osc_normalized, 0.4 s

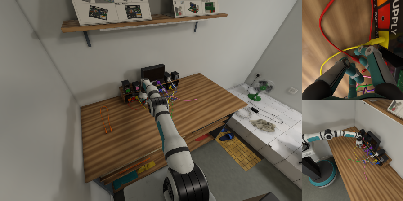R 830 -122 25, 13 5 -99, 40 -92 0, 41, tips 0 28 100, 21 -7 146, 17 23 147, -17 23 147, -21 -7 147. Base. Camera 20 152 835, 67 -30 -68, -41 -91 0

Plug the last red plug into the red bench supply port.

[-0.016, -0.009, -0.028, -0.265, 0.040, 0.309, 0.49, 0.000, 0.000, 0.000, 0.000, 0.000, 0.000, 0.000, 0.000, 0.000, 0.000, 0.000, 0.000, 0.000, 0.000, 0.000, 0.000, 0.000, 0.000]
